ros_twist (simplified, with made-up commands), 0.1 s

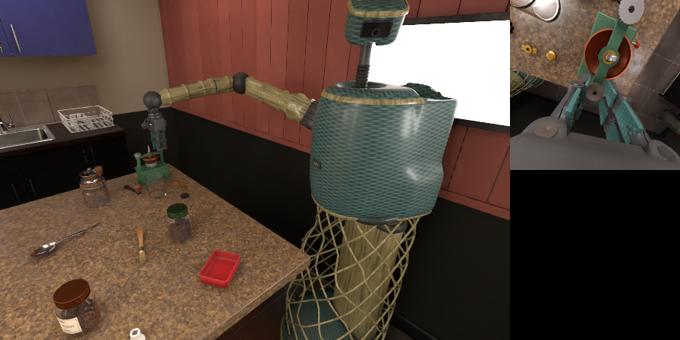R 773 -578 169, 0 0 -100, 47 -88 0, 27. Base. Camera 730 838 637, -29 -86 -41, -95 32 0

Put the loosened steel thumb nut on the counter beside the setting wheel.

twist: {linear: {x: 0.000, y: 0.000, z: 0.000}, angular: {x: -0.01, y: 0.04, z: 1.91}}
gripper: {position: 0.000}
cmd_vel: {linear: {x: 0.000, y: 0.000}, angular: {z: 0.00}}
